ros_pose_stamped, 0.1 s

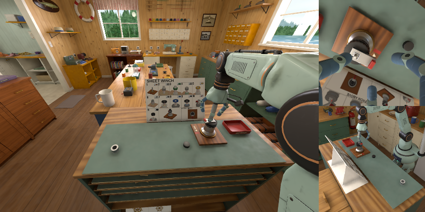R 483 -72 182, 1 1 -100, -3 100 1, 72, tips 0 -44 146, 38 22 147, -38 22 146. Base. Head -2 34. Camera 70 206 523, 82 -3 -57, -4 -100 0
pose: {position: {x: 0.4834, y: -0.0724, z: 0.1816}, orientation: {x: -0.017, y: 1.000, z: 0.003, w: 0.003}}
gripper: {position: 0.0716}
thumb: {thumb_x: 0.0000, thumb_y: -0.0441, thumb_z: 0.1463}
index: {index_x: 0.0376, index_y: 0.0220, index_z: 0.1465}
middle: {middle_x: -0.0378, middle_y: 0.0221, middle_z: 0.1462}
base: {forward: 0.0000, left: 0.0000, turn_left: 0.000}
head: {pan: -0.039, tilt: 0.602}

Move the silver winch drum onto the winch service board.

pose: {position: {x: 0.4955, y: -0.0969, z: 0.1806}, orientation: {x: -0.017, y: 1.000, z: 0.000, w: 0.004}}
gripper: {position: 0.0719}
thumb: {thumb_x: 0.0000, thumb_y: -0.0442, thumb_z: 0.1462}
index: {index_x: 0.0379, index_y: 0.0223, index_z: 0.1465}
middle: {middle_x: -0.0381, middle_y: 0.0224, middle_z: 0.1463}
